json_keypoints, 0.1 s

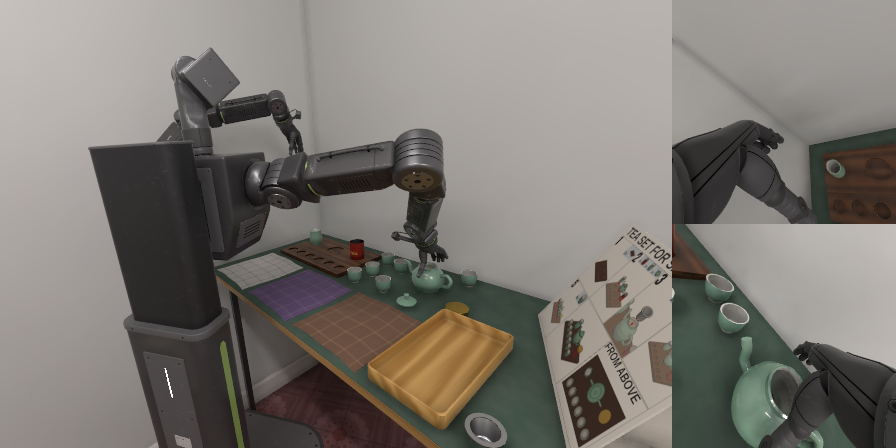R 355 -530 65, 0 0 -100, 94 -33 0, 81, tips 13 -31 89, 18 110 90, 3 110 91, -11 111 88, -26 103 72. L 568 -18 439, 0 0 -100, -100 0 0, 81, tips 13 10 103, 18 -89 104, 3 -90 105, -11 -90 102, -24 -88 86. Base. Camera -581 -550 483, 91 31 -27, 30 -95 -6
{"right": {"points": [354.5, -530.4, 184.8, 307.4, -513.4, 64.7, 402.3, -546.8, 64.9], "thumb": [12.8, -31.0, 89.1], "index": [17.7, 110.2, 89.6], "middle": [3.2, 110.4, 91.1], "ring": [-10.6, 110.9, 87.7], "little": [-25.6, 103.4, 72.1]}, "left": {"points": [568.4, -18.0, 559.3, 517.9, -17.7, 439.4, 618.5, -17.7, 439.2], "thumb": [12.7, 10.3, 103.3], "index": [17.7, -89.1, 104.2], "middle": [3.4, -89.5, 105.2], "ring": [-10.5, -90.1, 102.1], "little": [-23.7, -87.9, 85.7]}, "base": [0.0, 0.0, 0.000]}

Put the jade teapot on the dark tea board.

{"right": {"points": [354.9, -529.9, 179.9, 307.8, -513.0, 59.8, 402.7, -546.5, 60.0], "thumb": [12.7, -31.2, 89.0], "index": [17.3, 109.9, 89.7], "middle": [3.1, 110.5, 91.0], "ring": [-10.8, 111.0, 88.1], "little": [-26.2, 105.1, 69.5]}, "left": {"points": [568.0, -17.7, 559.5, 517.7, -17.5, 439.5, 618.3, -17.5, 439.5]}, "base": [0.2, 0.0, 0.000]}
